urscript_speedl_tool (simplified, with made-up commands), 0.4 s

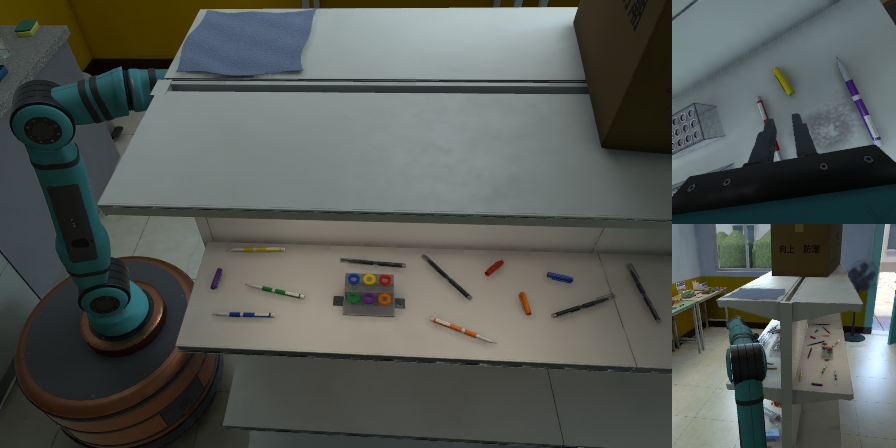R -137 879 971, -1 86 -51, -96 13 25, 24. Base. Camera 923, -3 74 67, 100 4 0

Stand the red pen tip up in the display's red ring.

speedl(in_tool([-0.016, -0.047, -0.016, -0.04, -0.32, -0.26]), a=5)
rq_move(200)
set_base([0.000, 0.000, 0.000])
